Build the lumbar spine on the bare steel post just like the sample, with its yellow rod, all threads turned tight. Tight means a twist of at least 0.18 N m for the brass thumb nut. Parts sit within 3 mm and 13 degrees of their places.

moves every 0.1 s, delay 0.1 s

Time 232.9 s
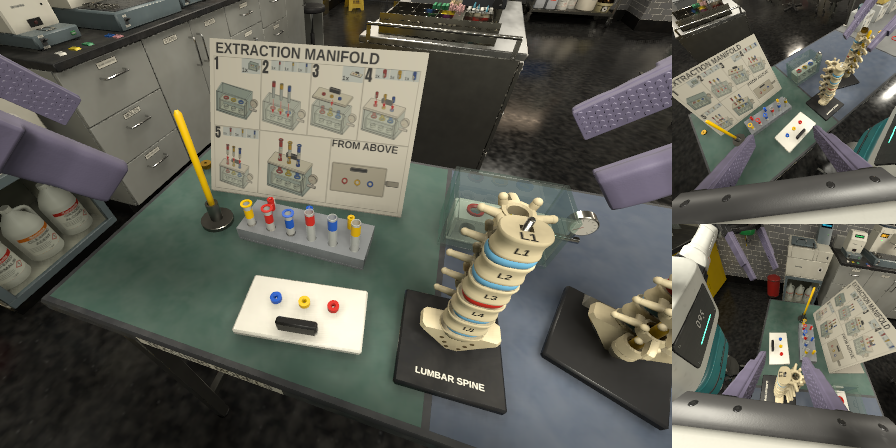C546 R539528290432569525534499594065e633515227 L459528294546579541567500425106e367516249 E505546

B500500487
B501500479
R501500500 B501500472
B501500465
L501500500 B501500459
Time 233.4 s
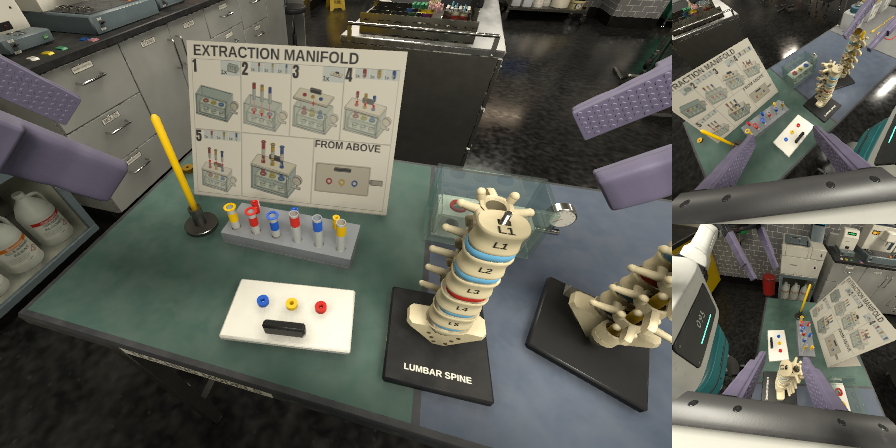C546 R539528290432569525534499594065e633515227 L459528294546579541567500425106e367516249 E505546

B501500453
B501500447
B501500441
R501500499 B501500436
B501500432
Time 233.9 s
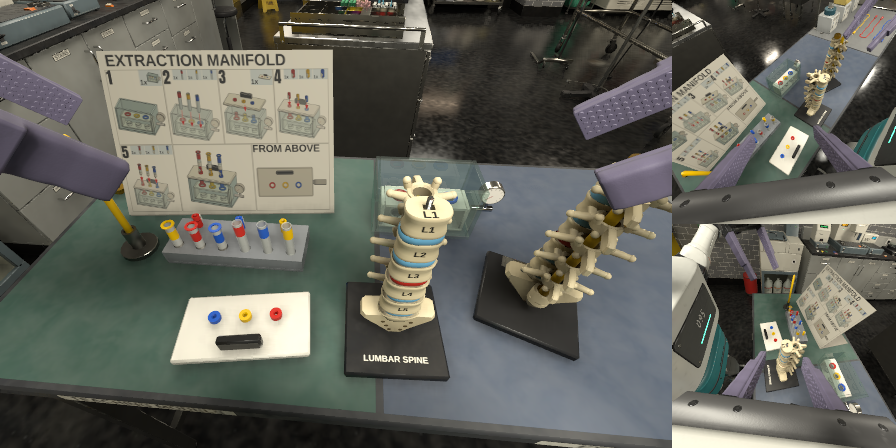C546 R539528290432569525534499594065e634515224 L459528295546579541567500425106e368516252 E505546

B502500429
B502500425
L500500501 B502500422
B501499420
B502499419
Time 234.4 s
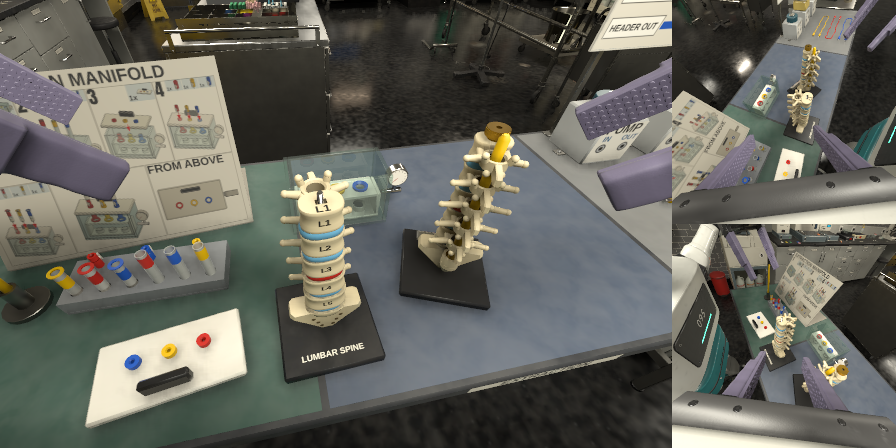C546 R540528290432569525534499594065e633515227 L459528295546579541566500425106e367516249 E505546

B502500418
B502500417
L500500500 B501500418
B501500419
B502500420
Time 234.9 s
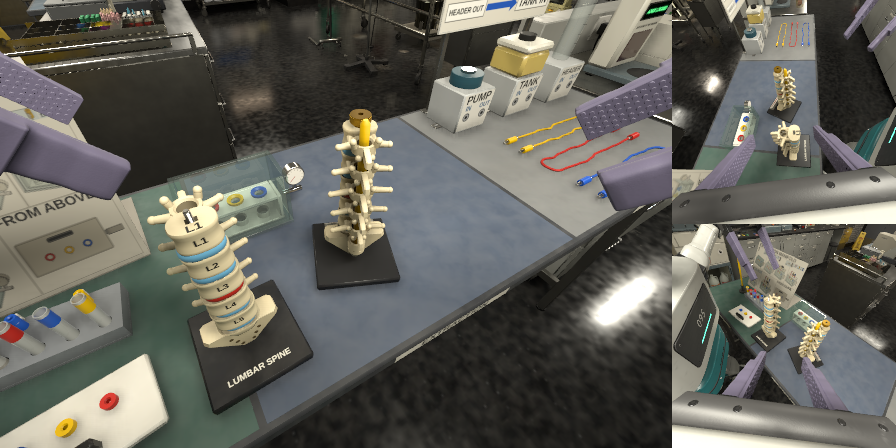C546 R540528290432569525534499594065e633515227 L459528295546579541566500425106e368516249 E505546

B502500422
B502500426
B501500429
B501500433
B501500437
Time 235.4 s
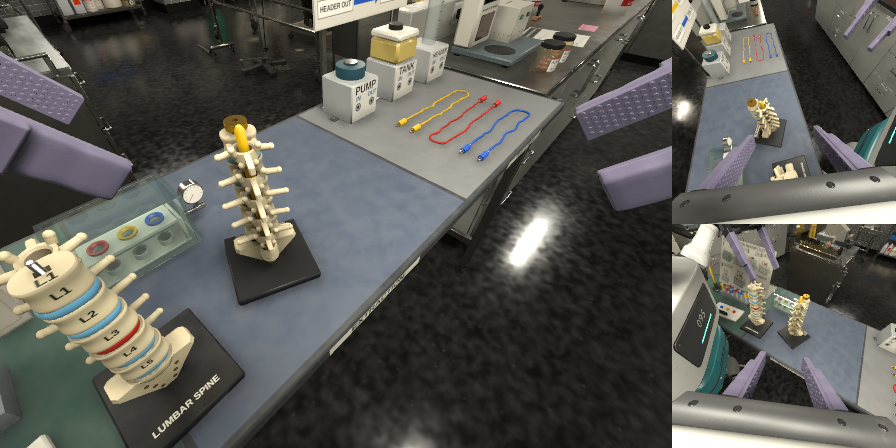C546 R540528290432569525534499594065e633515227 L459528295546579541566500425106e367515249 E505546

B502500442
B502500448
L499500499 B501500454
R499500500 L499500499 B500500460
B501500466
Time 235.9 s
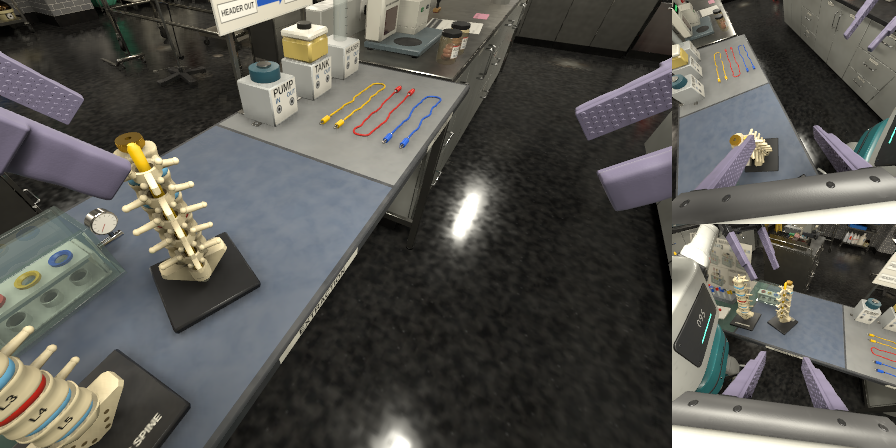C546 R540528290432569525534499594065e633515227 L459528295546579541567500425106e367516249 E505546

B501500473
B500500480
B500500487
R499499500 L499500499
L499500500 B498500504
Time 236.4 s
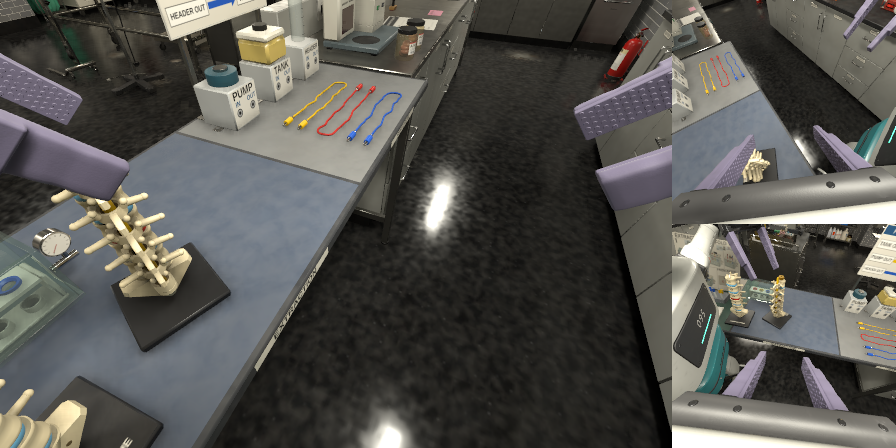C546 R539528290432569525534499594065e633515227 L459528295546579541567500425106e367516250 E505546

B494500516
R500500499 B490500530
B486499542
R499500500 L499500499 B481499553
B478499562
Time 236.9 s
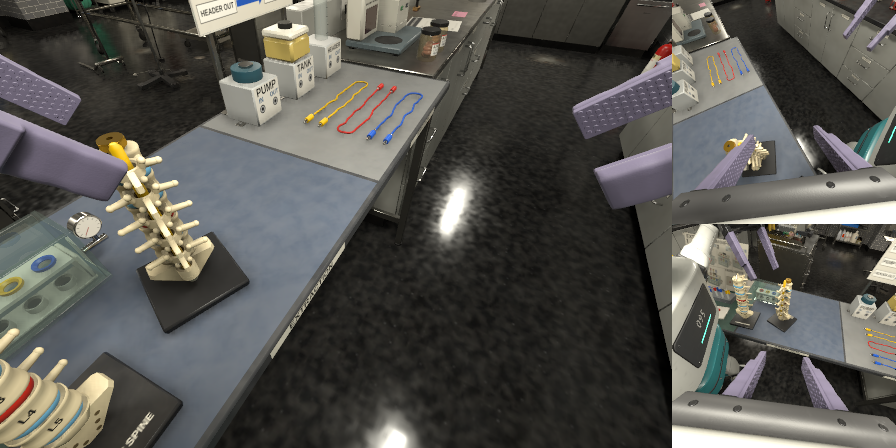C546 R539528290432569525534500594065e633515229 L459528294546579541567500425106e367516246 E505546

B476498568
L499500500 B475498572
B474498574
R500500500 B475498573
B476499570
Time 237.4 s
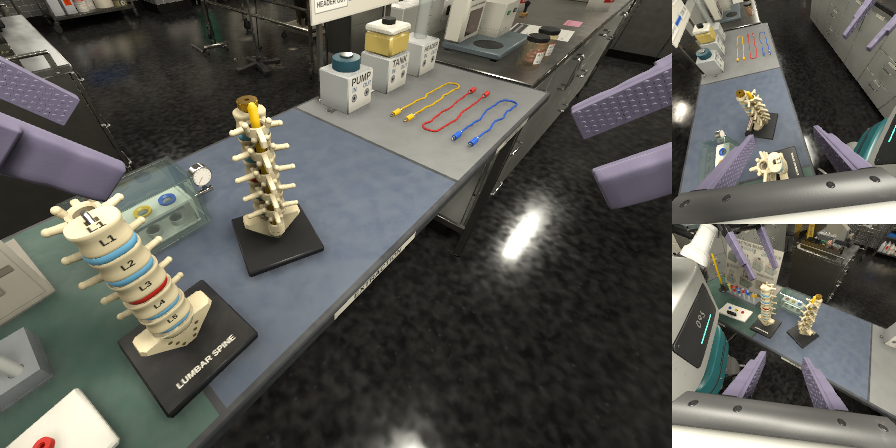C546 R539528290432569525534500594065e633515227 L459528294546579541567500425106e367516249 E505546

B478499564
B480499556
B484499546
R501500500500500500500 L501500500 B488499534
L501500501 B493500521
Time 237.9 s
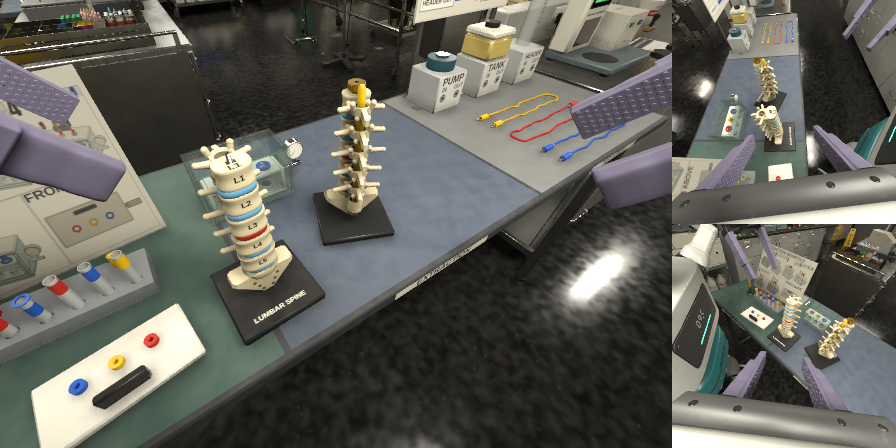C546 R539528290432569525534499594065e633515229 L459528294546579541567500425106e367516246 E505546

B497500509
R501500500 L501500501
hold
hold
hold
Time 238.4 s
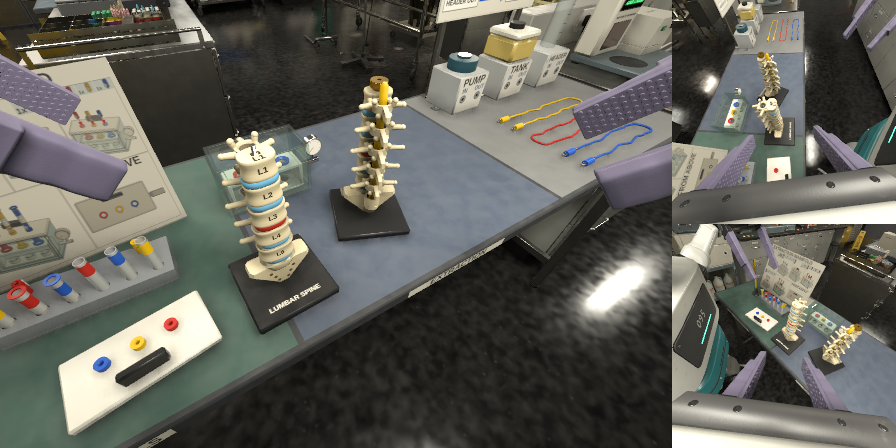C546 R539528290432569525534500594065e633515227 L459528294546579541567500425106e367516249 E505546

hold
hold
E502500
E519500
E547500
E575500
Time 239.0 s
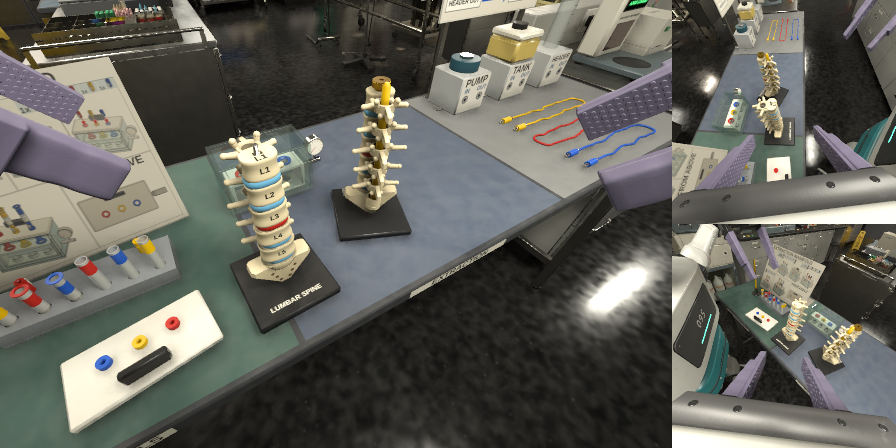C546 R540528290433569525535500594065e633515227 L459528295546579540566500425106e367516250 E505546

E587500
E577500
E550500
hold
hold
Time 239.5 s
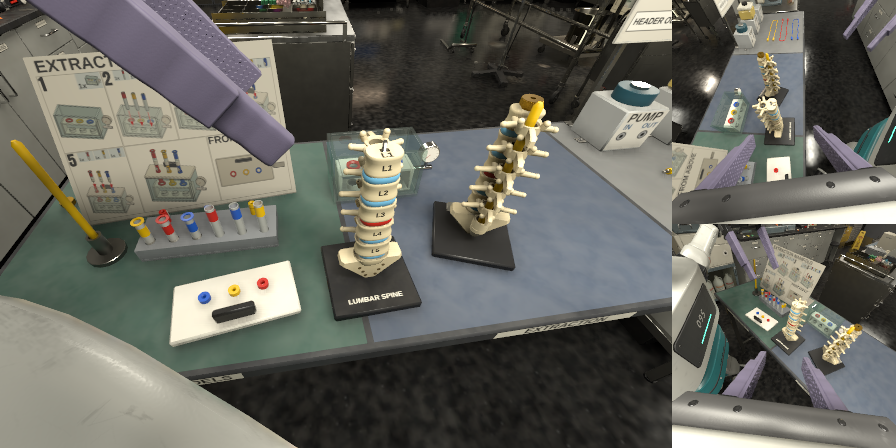C546 R560528270448569549568500573065e622515175 L488528305558579519532500405106e386516300 E528546

hold
hold
hold
hold
L489503503501500501460
L476506508501501502460
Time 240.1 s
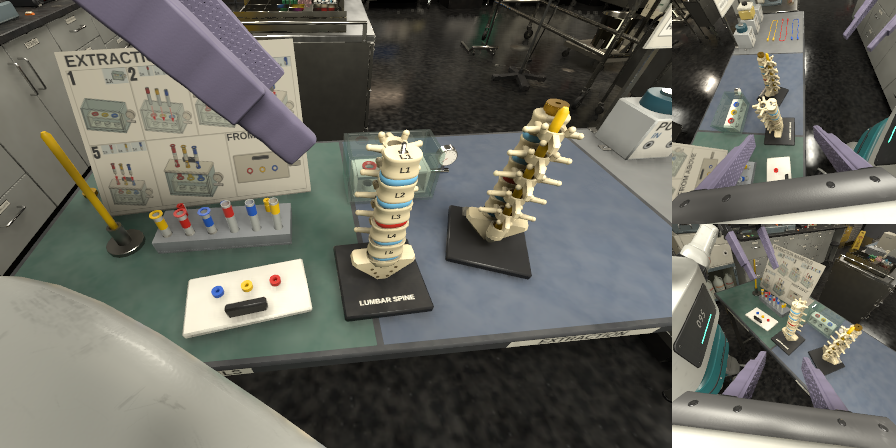C546 R561528268449569551570500571065e620515171 L490528306559579517529500404106e388516303 E530546

L462509512501502502460
L453511516502502503460
L449511517503502504470
L448511517503501504500
L448511517502501504500
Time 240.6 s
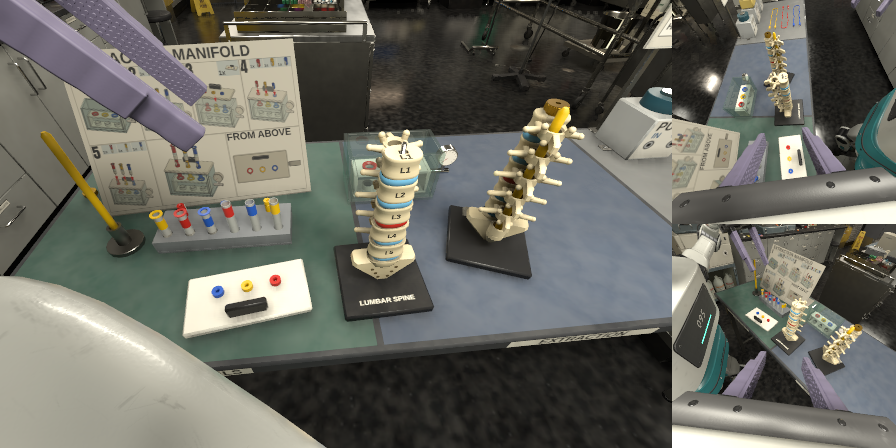C546 R561528268449569551570500571065e620515171 L467533313556581519525505403061e379533296 E530546

L448511517502502505500
L451509516502502505500
L454507515502501505500
L459506514502501504500e493504482
L465505512502501504500e490495476
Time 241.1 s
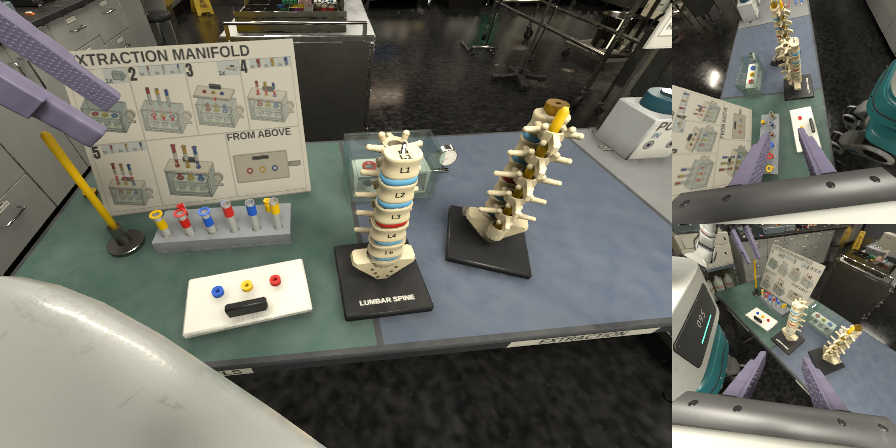C546 R561528268449569551570500571065e620515171 L442538321552583520522509403051e375546287 E530546

L468504509501500504500e490493476
L467503510501500504500e492492479
L459503513501501505500e492488477
L451503516501501506500e492482474
Re500499501 L447504517501501506500e494478477
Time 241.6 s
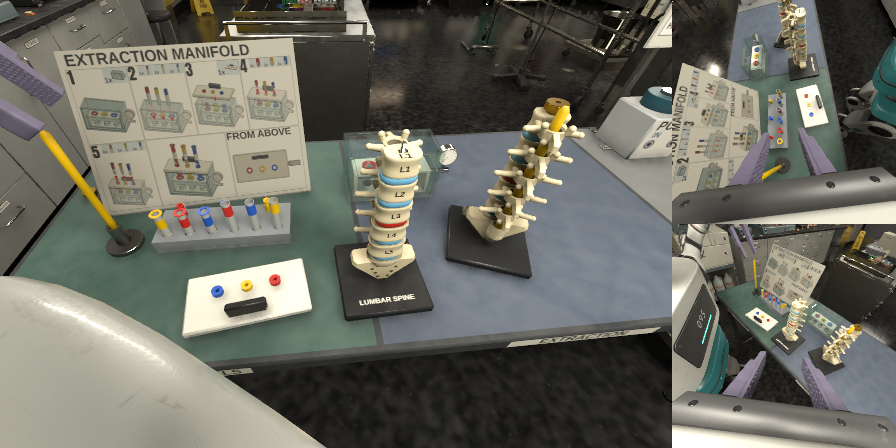C546 R561527268449569551570500571065e620515171 L419540328545587520519513403051e370542274 E530546

L447506519500501507500e498477485
L449509522499501508500e500480495
L451513525499500509500e502481503
L455519528498500509500e503480506
L460525530497501510500e505476509
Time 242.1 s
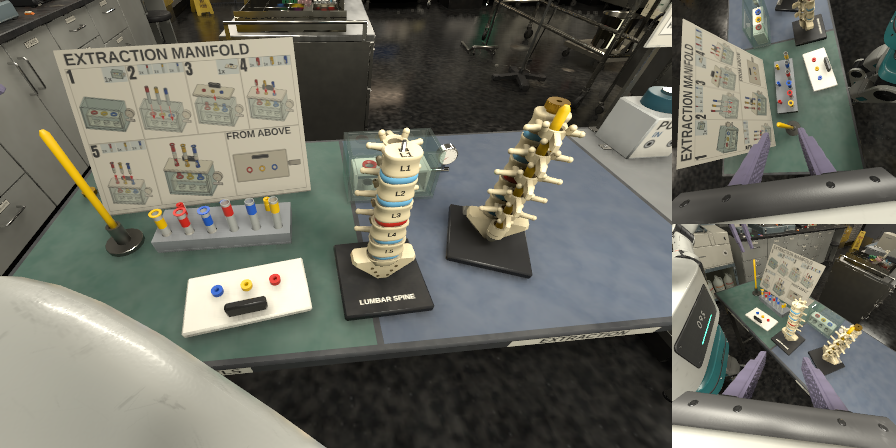C546 R561527268449569551570500571065e620514171 L391544340534592518515514402051e369530268 E530546

L466531533496501510500e506483517
L471535534496500510500
L475538536496500510500
L478540535496500510500
L482541535496500510500
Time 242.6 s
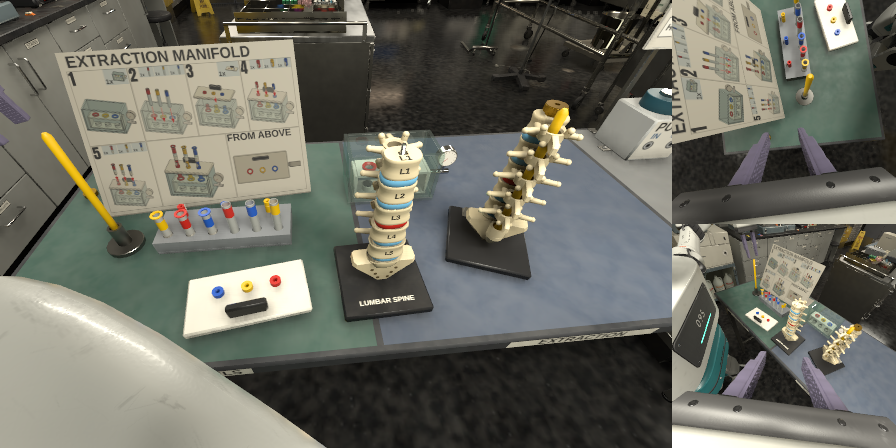C546 R561528268449569551571499571065e620515171 L374563357518598509511508401051e373526280 E530546

L484543534496501510500
L486546532496501509500
L489546528496500508500
L493544522497500506500
L495540516499500504500
